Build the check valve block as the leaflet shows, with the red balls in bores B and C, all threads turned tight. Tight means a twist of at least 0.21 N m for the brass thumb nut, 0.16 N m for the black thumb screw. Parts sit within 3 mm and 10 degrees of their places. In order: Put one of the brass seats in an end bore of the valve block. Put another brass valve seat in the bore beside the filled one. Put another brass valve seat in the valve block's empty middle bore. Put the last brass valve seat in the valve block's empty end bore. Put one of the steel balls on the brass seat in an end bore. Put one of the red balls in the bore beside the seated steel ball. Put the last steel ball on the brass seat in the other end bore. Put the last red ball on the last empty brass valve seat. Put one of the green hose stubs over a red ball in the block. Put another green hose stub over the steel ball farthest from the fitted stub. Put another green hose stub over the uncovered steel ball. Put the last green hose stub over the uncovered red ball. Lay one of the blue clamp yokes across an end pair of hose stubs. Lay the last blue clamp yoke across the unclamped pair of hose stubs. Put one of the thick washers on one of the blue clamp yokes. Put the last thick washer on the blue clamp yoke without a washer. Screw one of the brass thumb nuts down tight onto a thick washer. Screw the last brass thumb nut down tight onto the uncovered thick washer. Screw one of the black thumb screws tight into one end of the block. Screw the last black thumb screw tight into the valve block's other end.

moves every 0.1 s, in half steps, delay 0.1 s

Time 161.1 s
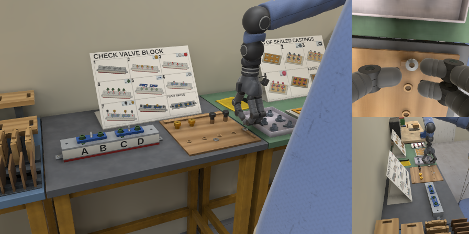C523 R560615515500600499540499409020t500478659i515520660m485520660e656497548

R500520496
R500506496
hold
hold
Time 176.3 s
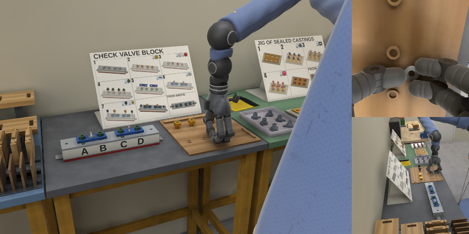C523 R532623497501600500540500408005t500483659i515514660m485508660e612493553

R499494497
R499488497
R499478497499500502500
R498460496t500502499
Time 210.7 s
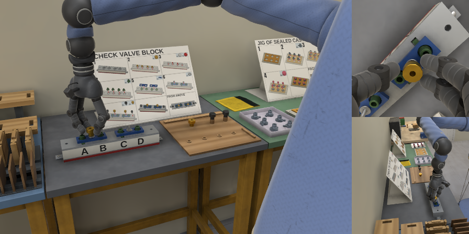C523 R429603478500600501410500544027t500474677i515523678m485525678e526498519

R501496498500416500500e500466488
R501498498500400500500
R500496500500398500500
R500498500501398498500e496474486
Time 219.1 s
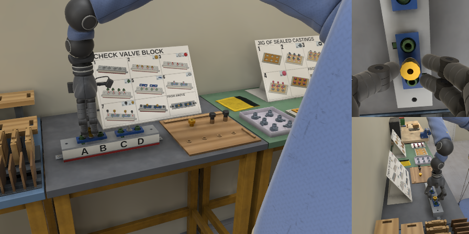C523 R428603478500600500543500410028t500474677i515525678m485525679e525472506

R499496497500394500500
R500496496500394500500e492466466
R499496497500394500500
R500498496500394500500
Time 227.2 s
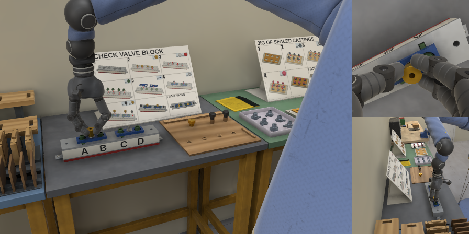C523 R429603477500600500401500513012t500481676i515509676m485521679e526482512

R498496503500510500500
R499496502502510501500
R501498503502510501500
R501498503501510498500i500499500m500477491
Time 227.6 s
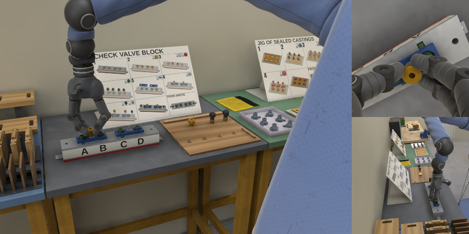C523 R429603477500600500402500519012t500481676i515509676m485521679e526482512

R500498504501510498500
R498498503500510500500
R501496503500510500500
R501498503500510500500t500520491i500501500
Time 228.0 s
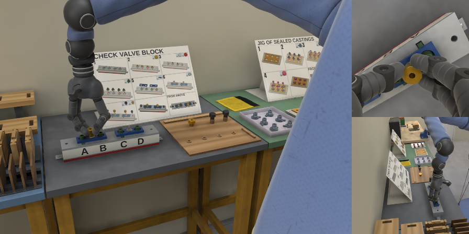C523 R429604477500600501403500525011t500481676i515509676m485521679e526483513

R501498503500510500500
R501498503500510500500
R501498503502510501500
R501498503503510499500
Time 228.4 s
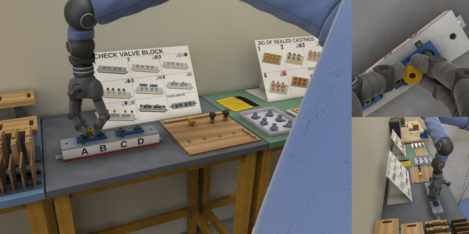C523 R429603477500600500405500530011t500482676i515509676m485522679e526484513

R501498503501510498500
R501498503500510500500
R501498503500510500500
R501498503500510500500m500476490
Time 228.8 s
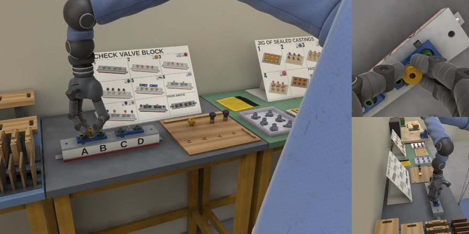C523 R429603477500600501407499536011t500482676i515509676m485522679e526485514

R501498503500510500500
R501498503500510500500
R501498503501510498500
R501498503501510498500
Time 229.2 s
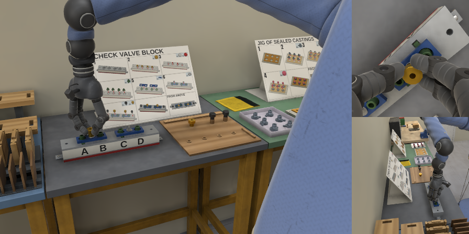C523 R429603477500600500409500541011t500482676i515509676m485522679e526485514

R501498503500510500500
R501498503500510500500i500502501m500475489
Re498502499
R499498497500500500500
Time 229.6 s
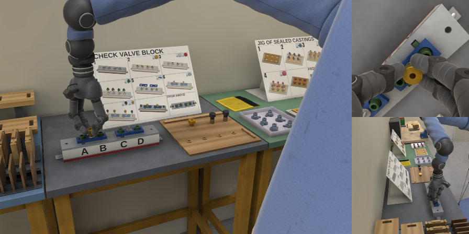C523 R429604477500600501411500546011t500482676i515509676m485522679e526486514

hold
R501498498
hold
hold
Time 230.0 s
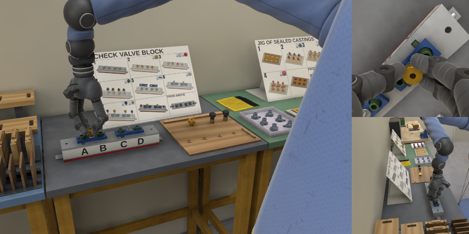C523 R429604477500600500411500545011t500482676i515509676m485522679e526485514

Rt500518493m500477491
Rt500508497i500501500m500489496
Rt500499500m500500501
Rt500498500i500502500m500501500
Rt500497500i500504500m500502500
Rt500497499i500505500m500503499
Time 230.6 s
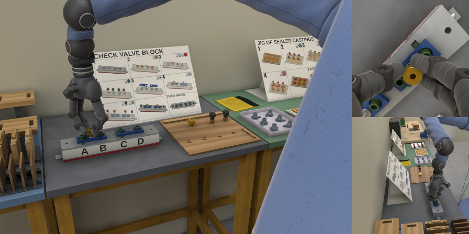C523 R428604477500600500411500546015t500479676i515509676m485525679e526485514

Rt500495500i500514501m500504499
Ri500517502m500503499
Rt500497501i500516502m500499500
Ri500506501m500497500
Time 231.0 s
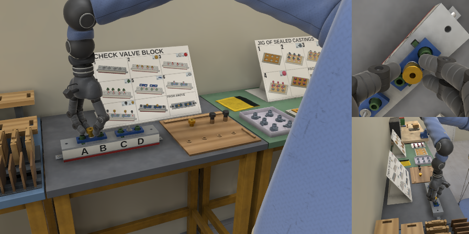C523 R429604477500600500411500546028t500475676i515523677m485528678e526485514

Ri500500501
Ri500497500
Rm500499500
hold
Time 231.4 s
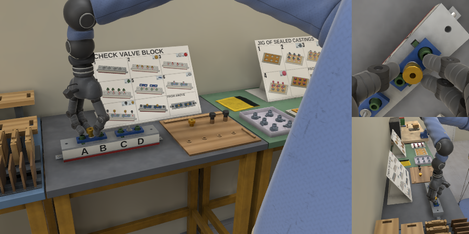C523 R429604477500600500411500546029t500474676i515525678m485525678e526485514

R499488497
R500476496t500499500i500501500m500501500
R505464499500480500500
R513460505500452500500
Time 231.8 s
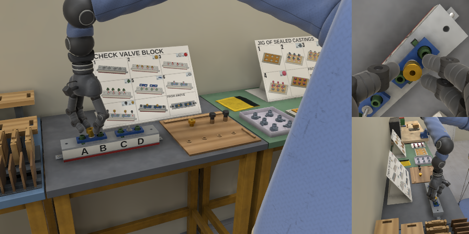C523 R429600477500600500409500541029t500473676i515525678m485526678e527483514

R533468519500434500500
R557484533501430498500
R571496541501432498500e557470533
R573498542501432498500e563466531
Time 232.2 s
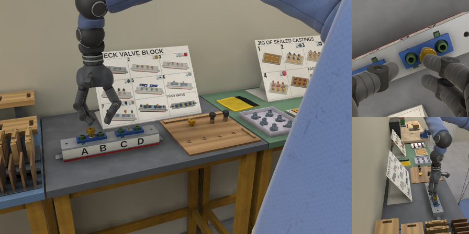C523 R438596483500600501400500499030t500473676i515526678m485526678e533477517

R574498540499432497500e561472530
R572496539499432497500e563478531
R571496541501432498500e562478529
R573498542501430498500e564476525
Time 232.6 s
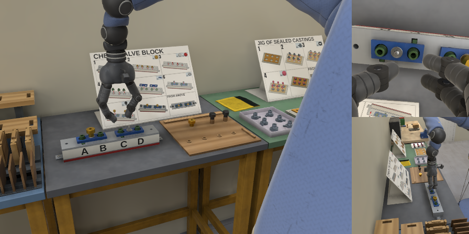C523 R453596492500600501413500451030t500473676i515526678m485526678e547470523

R573496542499430497500e565476523
R571496541499432497500e564478521
R571496541501432498500e564480521
R572498539501432498500e565482519
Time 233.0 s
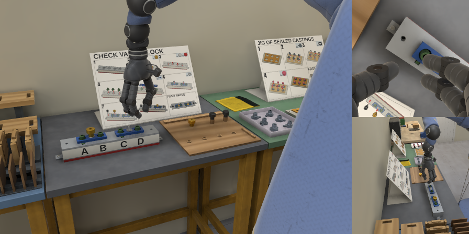C523 R470596502500600501454500411030t500473676i515526678m485526678e566463529

R573496542501432498500e569492524
R573498542499432497500e573516537
R573496542499432497500e574516536
R571500541501432498500e576526537
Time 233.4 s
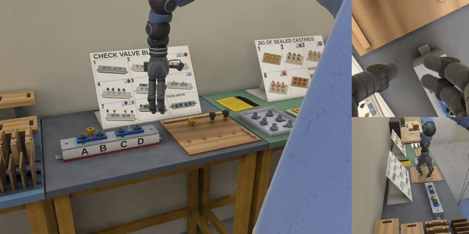C523 R484596510500600500496500400030t500473676i515526678m485526678e578463534

R572500539501432498500e577528535
R572504539501432498500e574530531
R569508540501432498500e576538532
R569518537501432498500e570536526
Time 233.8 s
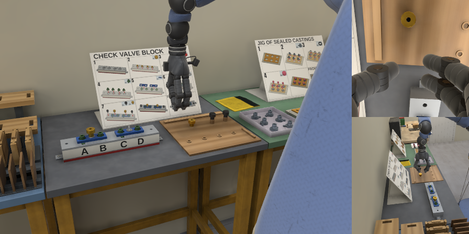C523 R499597519499600500545501411030t500473676i515526678m485526678e595467541

R559526534501450498500
R543532525501478498500
R527532513
R511528504
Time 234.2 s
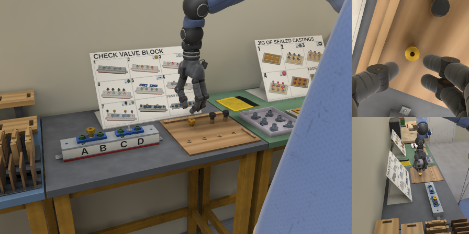C523 R511603526500600500568500427030t500473676i515526678m485526678e607473545

R505518499
hold
hold
hold
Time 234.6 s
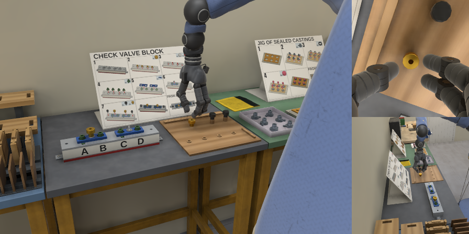C523 R512607527500600500568500427030t500473676i515526678m485526678e608476547

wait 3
R499496497
hold
hold
R499512497e500528512
R498526499e502550520
R498534499500498500500e501548519
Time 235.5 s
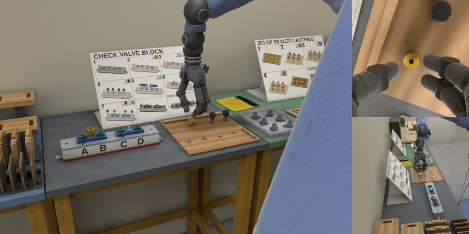C523 R511607527500600501568500427030t500473676i515526678m485526678e608477547

R498534499
R499526497
R500516496
R499506497
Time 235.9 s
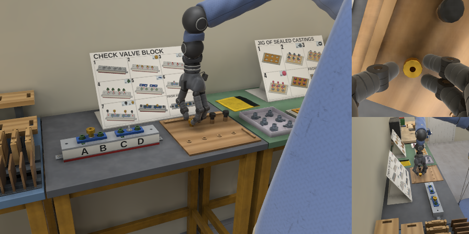C523 R511615527500600500569500427030t500473676i515526678m485526678e607485550

hold
hold
Rt500504500i500496500m500495500
Ri500495500
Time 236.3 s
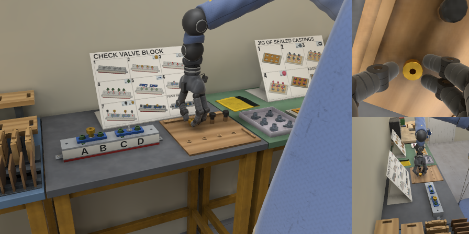C523 R511616527500600501569500427030t500473676i515526678m485526678e606485550

Rt500505500m500495500
Rt500504500i500495500m500494500
Rt500504500i500495500m500495500
Rt500501500i500499500m500499500
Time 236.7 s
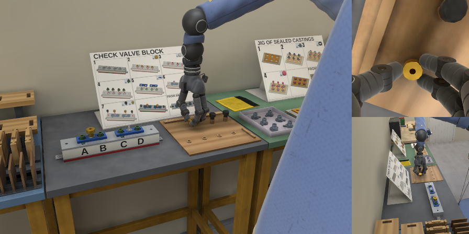C523 R511616527500600501569500427019t500479676i515521678m485520678e606485550

Rt500502499i500499499m500499499
Rt500503499i500498499m500498499
Rt500505499i500496499m500496499
hold
Rt500504499
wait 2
R500488496
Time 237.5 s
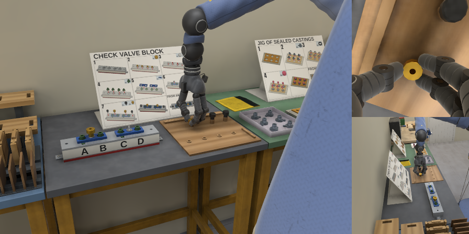C523 R511616527500600501569500427016t500480677i515520678m485518678e606485550

R500476496500496500500
R498462496500472500500
R494452494498448499500e503470490
R486444488498438499500t500505498e493460484
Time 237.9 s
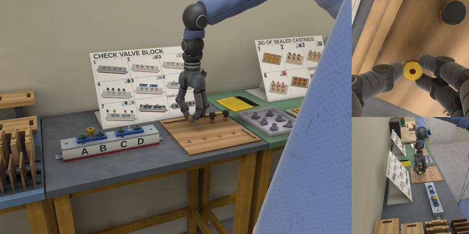C523 R511609527500600500581500442016t500480677i515520678m485518678e608481549

R475438479500436500500i500496498m500496498
R464444470501436498500i500495498m500495498
R454452464501436498500t500505498
R446466462500436500500e446470478
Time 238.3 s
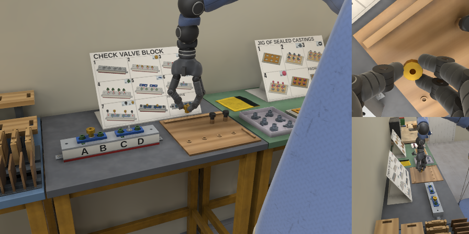C523 R503598521500600500599500486016t500480676i515519678m485518678e601472544

R443474458500436500500i500496499m500496499e442470476
R443484458500436500500
R442488457500436500500
R442494457500438500500
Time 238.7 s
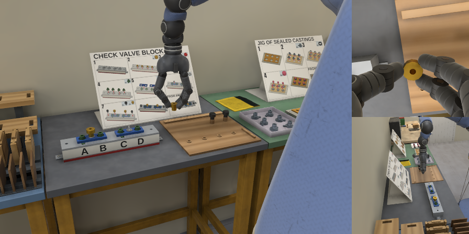C523 R491595513500600500594500533016t500480676i515520678m485518678e588466539

R441496455500438500500e434486474
R441496455500436500500e435486472
R441496455500436500500e436488470
R441498455499436502500e436492470
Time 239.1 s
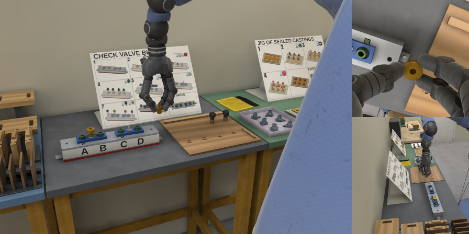C523 R480595506501600501573499568016t500480676i515520678m485518678e576463534

R440498456499436502500e437492469
R442498457500436500500e437492466
R442502457500436500500e436494463
R447502460500436500500e444494465
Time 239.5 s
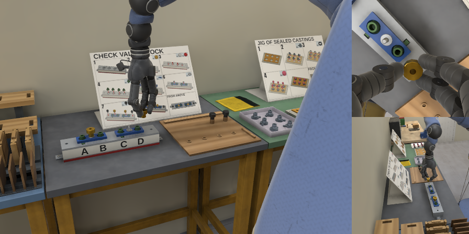C523 R466595496501600500529499596016t500480676i515520678m485518678e559460524

R455502465499436502500e452494468
R467506474499436502500
R476508482499440502500
R488506489500462500500
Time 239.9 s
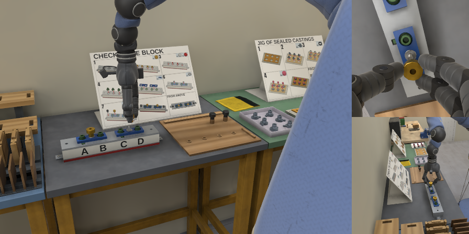C523 R458597491500600500488500599016t500480676i515520678m485518678e552458519

R497504494
hold
R501498498
hold
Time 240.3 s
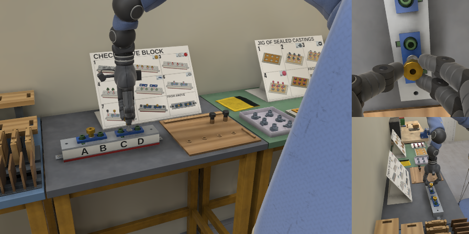C523 R457598490501600500477500597016t500480676i515520678m485518678e550458517

hold
R500498496502500501500
R502500497
R504502498504500500500
R504504498504500500500
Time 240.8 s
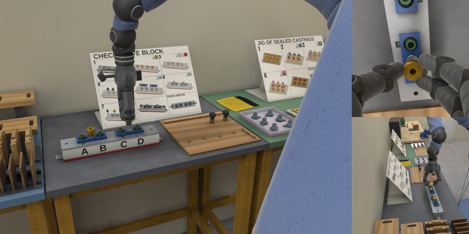C523 R458598490500600500477500597016t500480676i515520678m485518678e550458517

R502504497
R499506497
R499508497
R499508497
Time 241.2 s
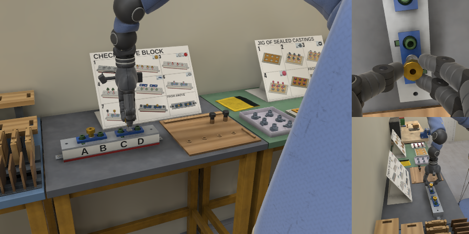C523 R458600490500600502477498597016t500480676i515520678m485518678e549459517

R499508497
R499508497
R502508497
R499498497
